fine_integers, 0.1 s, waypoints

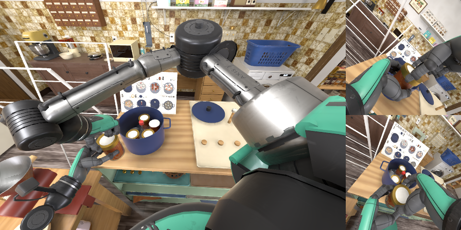R 394 27 265, 4 5 -100, 72 -70 0, 61, tips 16 10 125, 23 85 126, 5 86 125, -10 43 56, -22 41 51. L 392 23 223, 11 -98 -14, -99 -11 0, 54, tips 14 -13 124, 21 -81 126, 4 -83 126, -13 -84 121, -28 -80 109. Base. Head -32 42. Camera 77 -43 598, 62 -39 -68, -52 -85 1
39379,2746,26474,-28673,-12122,-925,6124,1569,956,12461,2325,8546,12556,547,8615,12504,-1027,4285,5616,-2193,4137,5106,39241,2320,22324,13941,-12521,12132,5400,1413,-1321,12401,2074,-8139,12557,369,-8302,12567,-1252,-8384,12107,-2794,-8042,10937,0,0,0,-5501,7388

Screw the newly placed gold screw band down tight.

39373,2700,26464,-28186,-13197,-887,4729,2257,4437,11769,2085,6836,12418,538,7055,12273,-1065,4234,5584,-2151,4137,5097,39243,2466,22300,14048,-12445,12400,4205,1415,-1201,12402,2073,-8243,12558,374,-8407,12567,-1253,-8485,12108,-2792,-8134,10940,-16,-50,1,-5445,7300
